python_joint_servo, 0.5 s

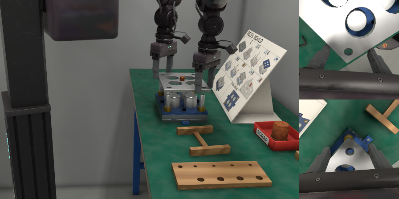R joints 94 19 -111 94 -71 3 48, 462 -57 127, -1 -1 -100, -90 -44 2, 75. L joints 90 38 -107 113 -75 -7 100, 403 135 126, -1 1 -100, -90 -44 0, 75. Torso joints 776. Base. Camera -192 -938 488, 42 83 -36, 90 -44 4
right.servo_j([1.637, 0.332, -1.932, 1.632, -1.243, 0.045, 0.838])
right.gripper.move(0.075)
left.servo_j([1.568, 0.661, -1.861, 1.965, -1.311, -0.114, 1.748])
left.gripper.move(0.075)
torso.move(0.776)
base.move(0.000, 0.000, 0.000)

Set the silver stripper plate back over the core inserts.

right.servo_j([1.618, 0.320, -1.917, 1.623, -1.212, 0.056, 0.835])
right.gripper.move(0.069)
left.servo_j([1.555, 0.667, -1.854, 1.967, -1.265, -0.138, 1.736])
left.gripper.move(0.069)
